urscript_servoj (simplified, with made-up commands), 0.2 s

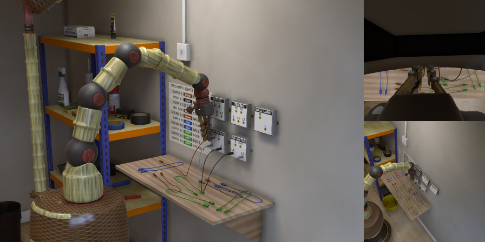R joints 18 15 21 80 -1 53 3, 671 -204 216, 17 -7 -98, -34 -94 0, 10. Torso joints 199. Base. Camera -1266 -1382 854, 80 55 -24, 57 -82 0
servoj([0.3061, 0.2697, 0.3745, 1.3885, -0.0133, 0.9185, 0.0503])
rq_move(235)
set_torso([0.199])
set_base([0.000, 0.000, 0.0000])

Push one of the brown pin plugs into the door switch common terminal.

servoj([0.3058, 0.2645, 0.3729, 1.3879, -0.0161, 0.9109, 0.0543])
rq_move(254)
set_base([0.000, 0.000, -0.0001])
